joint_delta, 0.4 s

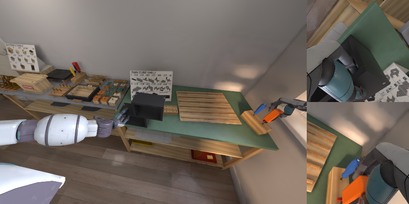R joints 49 71 -41 71 77 -42 -1, 714 -738 204, 8 -1 -100, 99 -10 8, 32, tips -1 30 150, 32 77 153, 8 88 155. L joints 61 71 -95 122 -9 -40 -91, 601 305 134, 97 -24 0, 0 0 100, 10, tips 21 -35 154, 30 -65 153, 6 -66 153. Torso joints 554. Base. Camera 128 14 756, 70 12 -71, 17 -99 0

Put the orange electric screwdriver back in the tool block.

R499499500499499502499497t500499500i500500500m500500500 L501499499499502498497490t500500500i500499501 B500500500
